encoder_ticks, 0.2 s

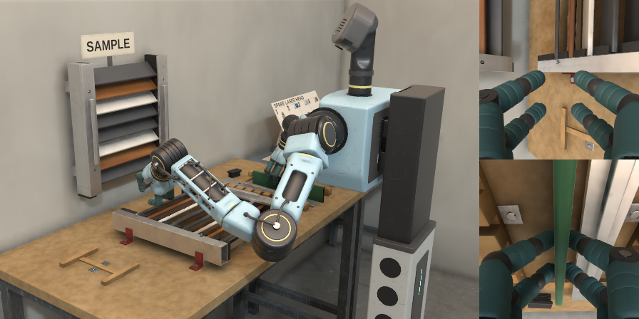R joints 57 68 -76 121 55 -70 -33, 460 -259 47, 34 0 -94, 1 100 0, 4, tips 19 -9 130, 19 11 131, -19 10 131, -19 -9 130. L joints -17 48 38 119 82 -76 -5, 458 385 190, 64 -40 -65, -71 -1 -70, 26, tips 19 21 131, 19 -21 131, -19 -21 131, -19 21 131. Torso joints 700. Base. Camera -486 1372 694, 53 -79 -29, -83 -56 1
2702,2826,1182,3426,2673,1247,1674,4,19,-9,130,19,11,131,-19,10,131,-19,-9,130,1853,2594,2477,3407,2984,1187,1988,26,19,21,131,19,-21,131,-19,-21,131,-19,21,131,700,0,0,2048

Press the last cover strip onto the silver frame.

2729,2839,1205,3449,2713,1210,1665,0,19,9,120,19,-17,113,-19,-20,111,-19,20,112,1852,2593,2477,3407,2984,1187,1988,26,19,21,132,19,-21,131,-19,-21,131,-19,21,131,700,0,0,2048
